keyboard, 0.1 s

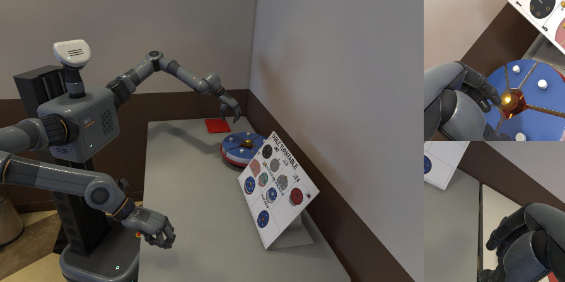R -138 638 515, 16 99 -3, 97 -16 -17, 26, tips 16 25 123, 25 68 124, 6 68 124, -13 40 67. L 102 609 1266, 0 100 0, -97 0 23, 40, tips 16 -18 124, 26 -75 125, 6 -75 124, -13 -40 67. Base. Camera 841, 1 51 86, 100 -2 0

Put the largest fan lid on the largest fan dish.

esc
